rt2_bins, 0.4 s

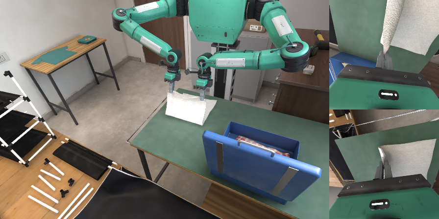R 481 -124 918, 20 -6 -98, -98 -3 -20, 4. L 479 72 919, 19 2 -98, -98 -5 -20, 4. Base. Camera 1295 409 1610, -61 -45 -65, -51 85 -11

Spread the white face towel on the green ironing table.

0 92 126 118 126 114 128 255 92 125 118 130 114 128 255 128 128 128
